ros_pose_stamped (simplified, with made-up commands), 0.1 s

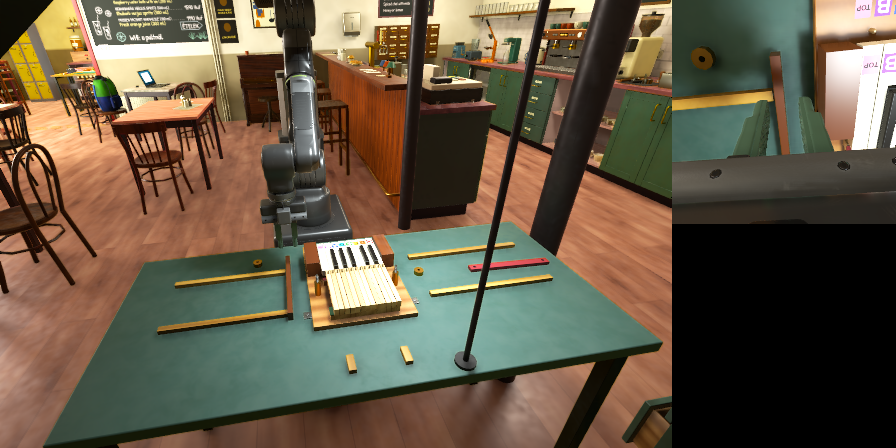R 342 -83 838, 0 0 -100, 2 100 0, 26. Base. Camera 1131 -67 1323, -86 13 -49, 16 99 -3
pose: {position: {x: 0.3416, y: -0.0826, z: 0.8382}, orientation: {x: 0.008, y: 1.000, z: 0.002, w: 0.001}}
gripper: {position: 0.0262}
base: {forward: 0.0000, left: 0.0000, turn_left: 0.000}

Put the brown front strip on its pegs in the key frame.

pose: {position: {x: 0.3409, y: -0.0882, z: 0.8243}, orientation: {x: 0.007, y: 1.000, z: 0.000, w: 0.000}}
base: {forward: 0.0000, left: 0.0001, turn_left: 0.000}
